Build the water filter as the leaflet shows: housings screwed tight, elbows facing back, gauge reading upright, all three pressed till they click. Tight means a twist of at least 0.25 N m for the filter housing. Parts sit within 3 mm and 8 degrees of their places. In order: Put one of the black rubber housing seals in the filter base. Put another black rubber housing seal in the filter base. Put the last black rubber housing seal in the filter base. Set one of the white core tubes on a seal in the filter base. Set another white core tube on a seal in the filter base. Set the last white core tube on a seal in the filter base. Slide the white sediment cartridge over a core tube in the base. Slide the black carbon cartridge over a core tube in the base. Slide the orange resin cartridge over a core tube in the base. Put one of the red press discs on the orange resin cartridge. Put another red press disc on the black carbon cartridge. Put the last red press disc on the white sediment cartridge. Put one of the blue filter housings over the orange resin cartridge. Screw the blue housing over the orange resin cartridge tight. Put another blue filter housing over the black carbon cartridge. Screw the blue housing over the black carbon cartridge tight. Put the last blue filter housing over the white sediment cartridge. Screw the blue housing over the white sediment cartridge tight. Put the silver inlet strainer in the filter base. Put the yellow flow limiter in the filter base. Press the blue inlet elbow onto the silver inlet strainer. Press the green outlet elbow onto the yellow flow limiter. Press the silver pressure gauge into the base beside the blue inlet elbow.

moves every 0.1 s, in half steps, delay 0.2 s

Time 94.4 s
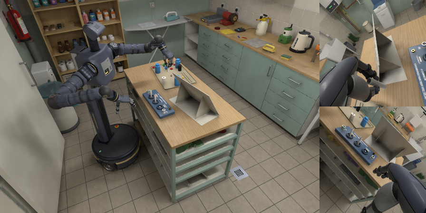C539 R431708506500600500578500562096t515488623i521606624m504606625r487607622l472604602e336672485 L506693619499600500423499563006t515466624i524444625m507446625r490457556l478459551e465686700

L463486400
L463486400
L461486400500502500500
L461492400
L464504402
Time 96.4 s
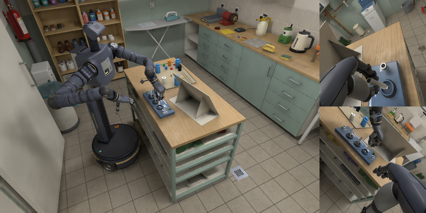C539 R431708506501600500578500562096t515488623i521606624m504606625r487607622l472604602e336672485 L487736568499600500424499565006t514466624i523444625m507446626r490457556l478459551e464704664

L500514500502500494500
L500524500502500490500
L500524500
L500520500
L500518502
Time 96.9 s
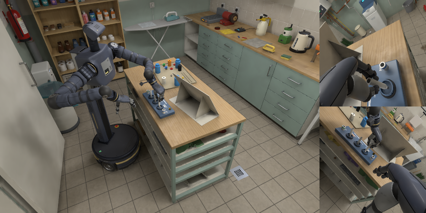C539 R430708506500600500578500562096t515488623i521606624m504606625r487607622l472604602e336672485 L487740568504600500424503565006t514466624i523444625m507446626r490457556l478459551e463706664

L500516502
L500510500
L500504500
hold
Li499505499m499507496
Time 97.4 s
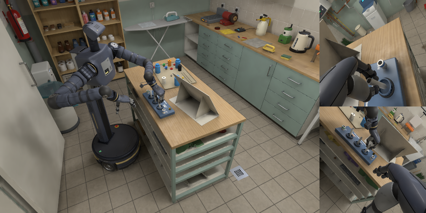C539 R431708506500600500578500562096t515488623i521606624m504606625r487607622l472604602e336672485 L487744568504600500424503565006t514466624i523444625m507446626r490457556l478459551e462708664

L498500500t500491497i500504499m499506497
L500508500t500497499i500502499m500502499
L500516500t500501500i500499499m500499500
L500512500t500502500i499498500m500497500
Lt500503500i500497500m500496500
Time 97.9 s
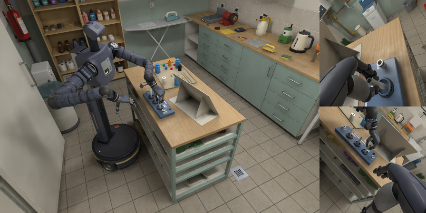C539 R430708506500600500578500562096t515488623i521606624m504606625r487607622l472604602e336672485 L487745568504600500424503565008t515467624i524444625m507445626r490457556l478459551e462708664

Lt500504500i500496500m500496500
L500496502t500511500i500487500m500484499r500502504l500501504
L500476502t500518500i500480500m500481499r500501503l500501503
L500450506i500483501m500481500r500502506l501502505
L501434528t500508500r500501504l500500503e517466519
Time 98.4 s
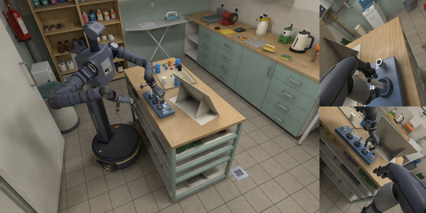C539 R431708506500600500578500562096t515488623i521606624m504606625r487607622l472604602e336672485 L487744568504600500424503565035t514479624i524429625m506429625r490458559l478459553e462708664

L506432554500498500500i500496500r500500504l500500503
L510458582m500499500r500500502l500500503
L509490602500498502500r500500502l500500502
L511510610r500500502l501500501
L511512608r500500502l501500501
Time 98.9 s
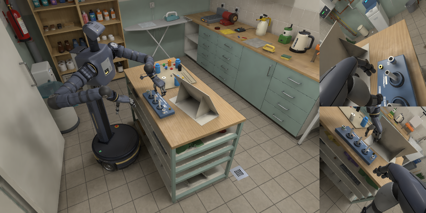C539 R430708506501600500578500562096t515488623i521606624m504606625r487607622l472604602e336672485 L488732584504600500423503564053t514487624i524419625m506419625r490459564l478460558e464703679

L509514608502498502500r500501501e477494605
L509514608r500501501l500501501
L511512608500498502500
L511512608
L511514608500498502500
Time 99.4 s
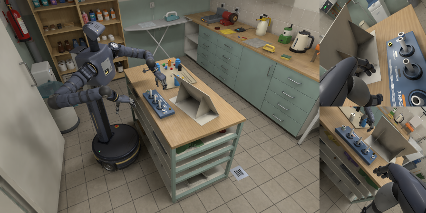C539 R430708506501600500578500562096t515488623i521606624m504606625r487607622l472604602e336672485 L491735614503600500422502563053t514487624i524419625m506419625r490460566l479461560e457702708

L511514608
L509512606500498502500
L509512606500498502500
L511512608500498502500
L511514608500498502500
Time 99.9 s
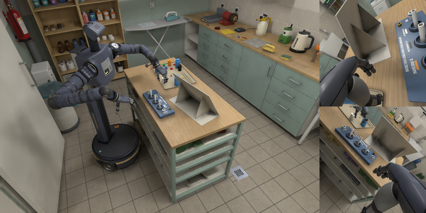C539 R431708506501600500578500562096t515488623i521606624m504606625r487607622l472604602e336672485 L494739643502600500421501562053t514487624i524419625m506419625r490460566l478461560e442695732

L511514606500498502500
L510512598500498502500
L508508578
L505506556
L503504530
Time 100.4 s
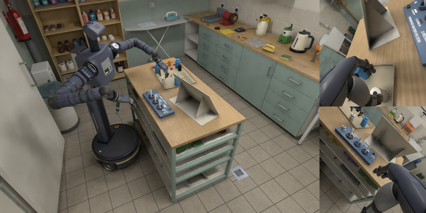C539 R430707506501600500578500562096t515488623i521606624m504606625r487607622l472604602e336672485 L497742669500600500420500561053t514487624i524419625m506419625r490460566l478461560e427684745

hold
L500500500
hold
L500502500
L500516500
L500530498
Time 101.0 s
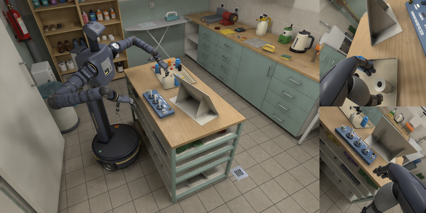C539 R431708506500600500578500562096t515488623i521606624m504606625r487607622l472604602e336672485 L497742673500600500420500561053t514487624i524419625m506419625r490460566l478461560e425683747

L500540498
L500542500
L500536502
L500526500
hold
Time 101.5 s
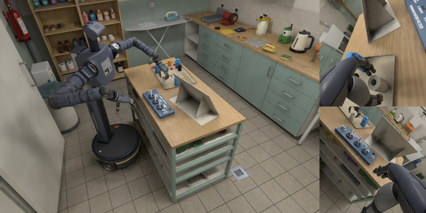C539 R431708506500600500578500562096t515488623i521606624m504606625r487607622l472604602e336672485 L497752673500600500420500561053t514487624i524419625m506419625r490460566l478461560e426686746

L500502498
L500500500
hold
Lt501495500i500504500m500504500
L500502502i500505500m500505500
L502504502t500495500i500505500m500505500
Lt500496500i500505500m500505500
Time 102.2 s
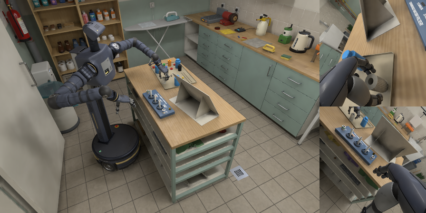C539 R431708506500600500578500562096t515488623i521606624m504606625r487607622l472604602e336672485 L497754673500600500420500561049t515485624i524421625m506421625r490460566l478461560e426686745

Lt500497500i500505500m500505500
Lt500497500i500504500m500505500
Lt500497500i500504500m500505500
Lt500496500i500504500m500506500
Lt500501500i500504500m500500499
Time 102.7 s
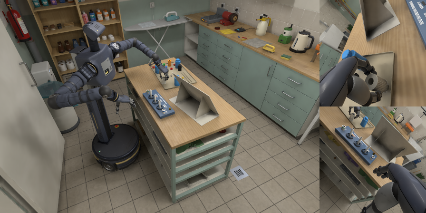C539 R431708506500600500578500562096t515488623i521606624m504606625r487607622l472604602e336672485 L498754673500600500420500561036t515480624i524429625m506429626r490460566l478461560e426687745

Lt500499500i499500500m500502499
L500496500t500491498i500502499m500504498r500500499l501500499
L500474500t501484497i499505499m500507498r500500497l501500497
L500448496t501481496i499507498m499509497
L497430474t501483496i499508498r500500497l501500497e510488496
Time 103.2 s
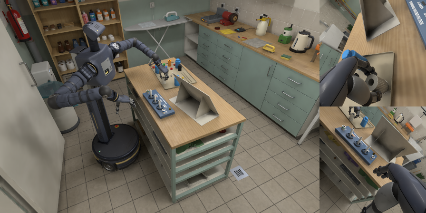C539 R431708506500600500578500562096t515488623i521606624m504606625r487607622l472604602e336672485 L497754673500600500420500561033t515479624i524431625m507431625r490460566l479461559e426686746

L494428446m500510497r500500497l501500497e525496487
L492444418r500500497e545520470
L491466400500502500500r500500497l500500498e558538455
L489478392r500500497l500500498e565542443
L489478392500502500500e569538433
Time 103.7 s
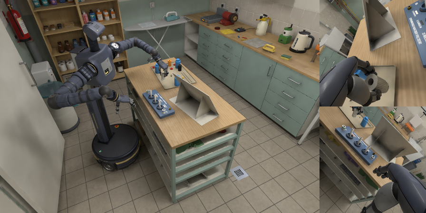C539 R430707506501600500578500562096t515488623i521606624m504606625r487607622l472604602e336672485 L496737660500600500420500561032t515478624i524431625m507431625r490460561l480461555e434688740

L489476392500502500500r500499498l500499498e569534427
L489476392500502500500e566528421
L489476392500502500500
L489476392500502500500r499499499l500499499
L489476392500504500500
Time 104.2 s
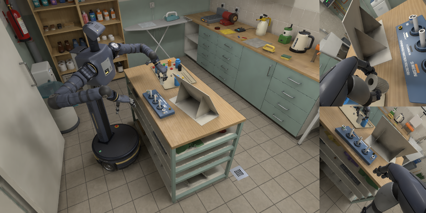C539 R430707506500600500578500562096t515488623i521606624m504606625r487607622l472604602e336672485 L493731630500600500422500562032t515478624i524431625m507431625r491460558l479460552e452697719

L489476392
L487476392r500498499l500499500
L487476392
L489476392498502498500e527488399
L489476394e521482399
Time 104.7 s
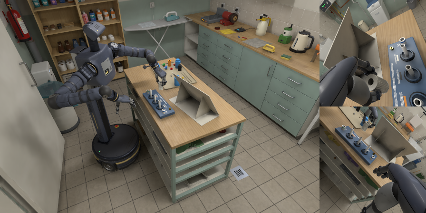C539 R431708506500600500578500562096t515488623i521606624m504606625r487607622l472604602e336672485 L490725601500600500423499564032t515478624i524431625m507431625r490458556l478459551e464699691

L489476396500502500500e513482399
L490478402500502500500e506484404
L490482420e501484424
L493488444
L497492472
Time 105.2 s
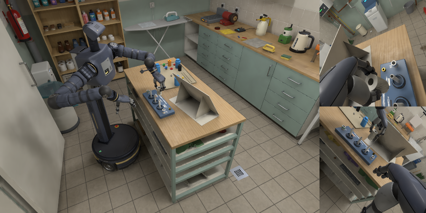C539 R431708506500600500578500562096t515488623i521606624m504606625r487607622l472604602e336672485 L487719573500600500424499565032t515478624i524431625m507431625r490457556l478458551e467694665

L500498494498502500500
hold
hold
L490514498501500488500
L480528497505500476500
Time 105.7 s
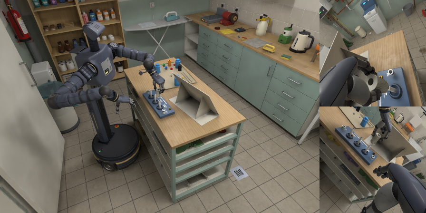C539 R431708506500600500578500562096t515488623i521606624m504606625r487607622l472604602e336672485 L487718568500600500424500566032t515478624i524431625m507431625r490457556l478458551e467693662

L476536497505500470500
L476536499503500468500
L480532499503500470500
L484524499501500476500
L492514500501500486500
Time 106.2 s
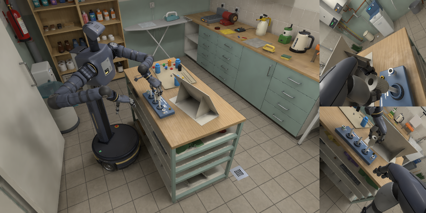C539 R430708506500600500578500562096t515488623i521606624m504606625r487607622l472604602e336672485 L483726568523597502426516566032t515478624i524431625m507431625r490457556l478458551e466697662

L498506500
L504502500
L508500502
L508500502
L508500502500500502500
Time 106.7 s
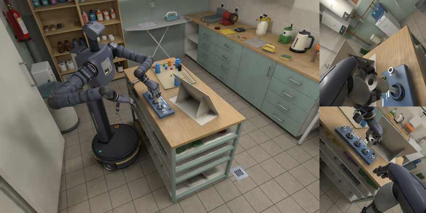C539 R431708506500600500578500562096t515488623i521606624m504606625r487607622l472604602e336672485 L482728567532595503428522566032t515478624i524431625m507431625r490457556l478458551e465699661

L510500502499500512500
L514500501497500522500e504492508
L516500501497500530500
L516500503498500534500
L514502503497500532500
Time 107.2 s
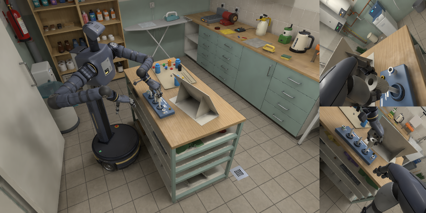C539 R430708506500600500578500562096t515488623i521606624m504606625r487607622l472604602e336672485 L485729568521598502426514566032t515478624i524431625m507431625r490457556l478458551e466697663

L514504501497500528500
L508502500497500518500
hold
hold
L500516500
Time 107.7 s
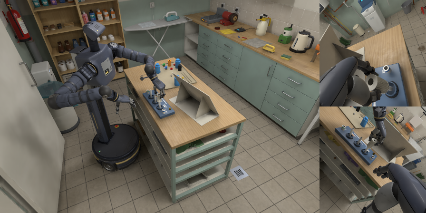C539 R431708506500600500578500562096t515488623i521606624m504606625r487607622l472604602e336672485 L487729568497600500425498566032t515478624i524431625m507431625r490457556l478458551e466698663

L500536502
L500548502
L500548500
L498546500
L498542500
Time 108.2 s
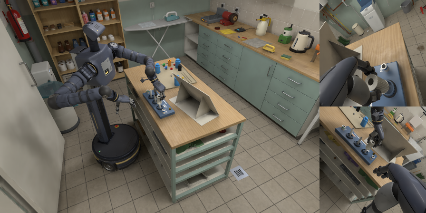C539 R431708506500600500578500562096t515488623i521606624m504606625r487607622l472604602e336672485 L487737568497600500424498566032t515478624i524431625m507431625r490457556l478458551e464703664

L498534500
L498524502
L498514502
hold
hold
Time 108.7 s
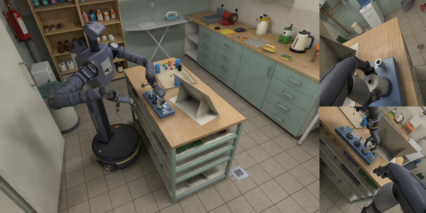C539 R431708506500600500578500562096t515488623i521606624m504606625r487607622l472604602e336672485 L487746568497600500424498566032t515478624i524431625m507431625r490457556l478458551e463707665

hold
L500502500t501491498i500504499m499505499
L500504500t500501500i500501500m500501500
Lt500501500i500498500m500499500
Lt500502500i500497500m501497500
Lt500503500i500496500m500496500
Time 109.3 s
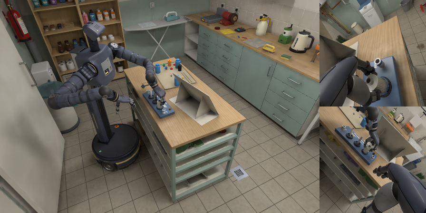C539 R431708506500600500578500562096t515488623i521606624m504606625r487607622l472604602e336672485 L487747568497600500424498566034t515480624i524431625m506430625r490457556l478458551e463707665

Lt500508500i500492500m500490500r500501502l500501501
Lt500506500i500492500r500501504l500500503
L500494500i500494500l500501503
L500472500r500501506l501502506e508480500
L500446500
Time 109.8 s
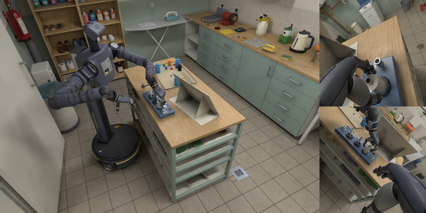C539 R431708506500600500578500562096t515488623i521606624m504606625r487607622l472604602e336672485 L487747568497600500424498566051t515487624i524421625m507420625r490458559l478459553e463707665

L500418502r500501505l500500503
L500400502r500500502l500500502
L500390500r500500502
L500388498
L500388500e513434483
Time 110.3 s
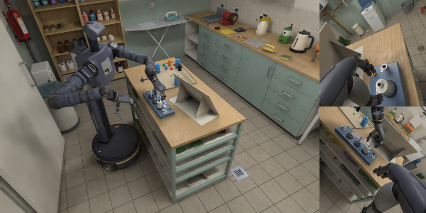C539 R431708506500600500578500562096t515488623i521606624m504606625r487607622l472604602e336672485 L487728568498600500424498565053t515487624i524420625m507419625r490459565l478461559e466696663

L500388500
L500388502
L500390504
L505394518
L512404538
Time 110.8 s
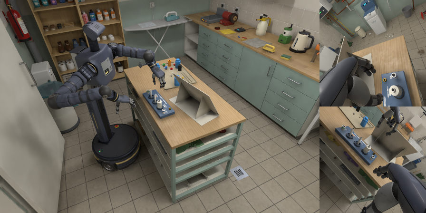C539 R431708506500600500578500562096t515488623i521606624m504606625r487607622l472604602e336672485 L487697568497600500424498565053t515487624i524420625m507419625r490459566l478461559e469679658

L523434567500496500500
L530468591500492500500e509490570
L535504603500490500500e506512588
L535526605502492500500e500528594
L533536601502492500500e494536592
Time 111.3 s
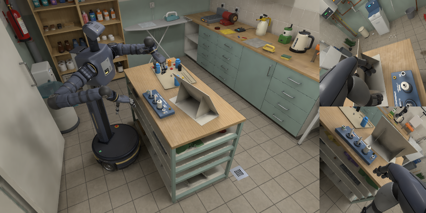C539 R430707506501600500578500562096t515488623i521606624m504606625r487607622l472604602e335671485 L492680584498600500422498563053t515487624i524420625m507419625r490459566l478461559e470673671

L532536599500492500500e488532593
L532538599500492500500
L533536601500494500500
L531536601502494500500
L531538601502494500500
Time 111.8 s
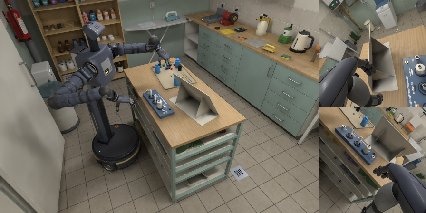C539 R430708506501600500578500562096t515488623i521606624m504606625r487607622l472604602e336672485 L501689611498600500418499557053t515487624i524420625m507419625r490459566l478461559e467682696

L532536599500492500500
L532536599500492500500
L533536601500492500500
L533538601500494500500e453504570
L533538601500494500500
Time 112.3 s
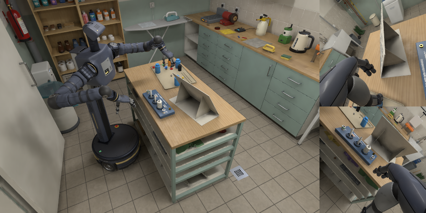C539 R431708506501600500578500562096t515488623i521606624m504606625r487607622l472604602e336672485 L510699638498600500414499551053t515487624i524420625m507419625r490459566l478461559e456688717

L533536601502492500500
L532536599502492500500
L532536599500492498500
L532538599500492498500
L531536601500494500500
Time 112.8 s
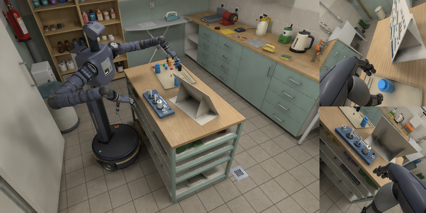C539 R431708506501600500578500562096t515488623i521606624m504606625r487607622l472604602e336672485 L519709665498600500411498545053t515487624i524420625m507419625r490459566l478461559e444688732

L531536601500494500500
L533536601500492498500
L532538599500492498500
L532536599500492500500
L532536599500492500500
